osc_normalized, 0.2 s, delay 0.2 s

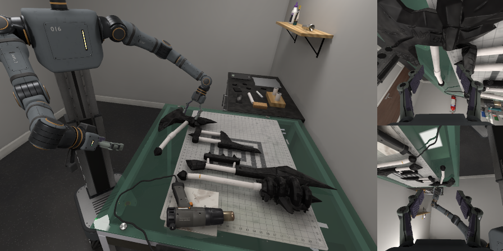R 556 -4 289, -34 69 -64, -88 -47 -4, 76. L 282 561 112, 2 -49 -87, 89 40 -21, 76. Camera 1173 -128 745, -67 51 -54, 58 81 5

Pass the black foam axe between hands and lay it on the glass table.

[0.000, 0.000, 0.000, 0.000, 0.000, 0.000, -0.44, 0.022, 0.027, 0.046, 0.000, 0.000, 0.000, -0.44]
